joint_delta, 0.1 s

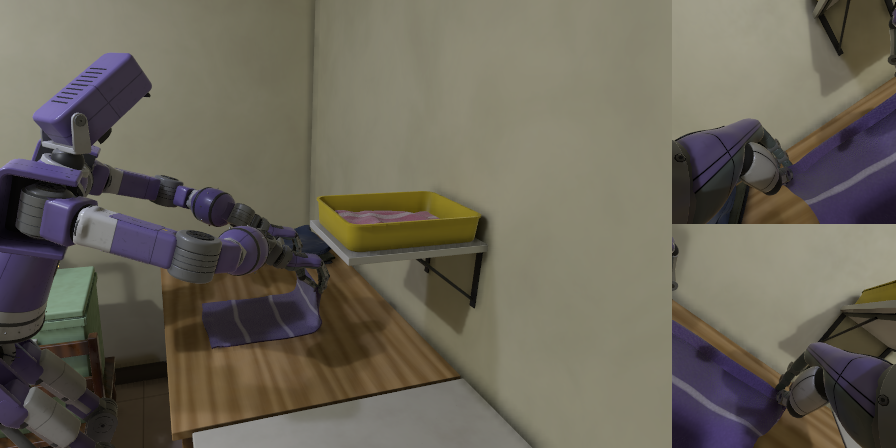R joints 101 29 -94 83 19 -54 82, 688 -86 137, 35 1 -94, 94 1 35, 0, tips 17 48 121, 22 60 126, 2 54 124, -13 51 122. L joints 93 37 -81 86 18 -52 71, 687 145 135, 34 0 -94, -94 0 -34, 0, tips 18 -46 122, 21 -59 127, 4 -51 123, -13 -49 122. Torso joints 426. Base. Camera 270 -1297 731, 34 89 -30, 94 -35 4

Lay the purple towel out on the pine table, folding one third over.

R495521501549522470494500t505531480i497471486m502488494r500500500 L492520502548521462499500t503466478i498531485m500509495r500500500 B500500500
